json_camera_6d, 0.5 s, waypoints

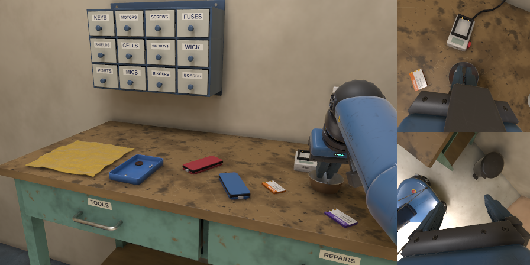R 643 143 333, 2 90 43, 85 -24 46, 94. L 277 84 660, 11 58 80, 98 6 -18, 9. Camera 314, 1 -95 -30
{"right": {"position": [0.643, 0.143, 0.333], "rotation": [-0.520, -0.357, 0.776, 0.854, -0.238, 0.463], "gripper": 0.094}, "left": {"position": [0.277, 0.084, 0.660], "rotation": [0.156, -0.809, 0.567, 0.982, 0.063, -0.181], "gripper": 0.009}}

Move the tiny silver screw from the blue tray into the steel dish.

{"right": {"position": [0.643, 0.143, 0.333], "rotation": [-0.520, -0.357, 0.776, 0.854, -0.238, 0.462], "gripper": 0.094}, "left": {"position": [0.274, 0.020, 0.616], "rotation": [0.156, -0.806, 0.571, 0.982, 0.062, -0.181], "gripper": 0.049}}
